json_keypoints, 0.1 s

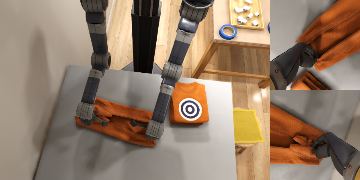R 467 -216 824, -64 10 -76, 67 -42 -61, 4, tips 15 40 123, 22 58 126, 5 59 125, -13 61 123, -29 63 111. L 484 104 814, -71 10 -69, -69 10 72, 0, tips 11 -47 121, 22 -54 125, 3 -61 127, -13 -62 123, -30 -63 110. Base. Camera 739 56 1890, -38 -6 -92, -13 99 -1
{"right": {"points": [543.3, -227.6, 915.5, 458.9, -210.9, 831.0, 474.9, -221.0, 816.4], "thumb": [15.0, 39.6, 123.3], "index": [22.1, 57.6, 126.1], "middle": [5.2, 59.4, 125.4], "ring": [-13.2, 60.7, 122.5], "little": [-29.1, 62.5, 110.7]}, "left": {"points": [569.3, 91.0, 897.1, 476.9, 104.6, 821.1, 490.6, 102.6, 806.7], "thumb": [10.5, -47.5, 120.9], "index": [21.6, -54.0, 124.8], "middle": [3.4, -60.9, 126.7], "ring": [-13.4, -62.0, 123.3], "little": [-29.8, -63.3, 110.2]}, "base": [0.0, 0.0, 0.000]}

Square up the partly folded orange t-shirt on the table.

{"right": {"points": [545.3, -227.6, 917.8, 448.3, -203.0, 844.8, 489.5, -228.9, 807.2], "thumb": [15.0, 16.6, 123.3], "index": [20.1, 76.6, 124.1], "middle": [4.1, 74.4, 124.4], "ring": [-12.1, 69.7, 121.5], "little": [-28.1, 73.5, 109.7]}, "left": {"points": [571.4, 90.9, 899.4, 464.0, 106.6, 839.1, 507.6, 100.4, 793.3], "thumb": [16.6, -12.5, 123.9], "index": [20.6, -78.0, 124.8], "middle": [4.4, -72.9, 125.7], "ring": [-12.4, -73.0, 121.3], "little": [-28.8, -73.3, 109.2]}, "base": [-0.1, -0.1, 0.000]}
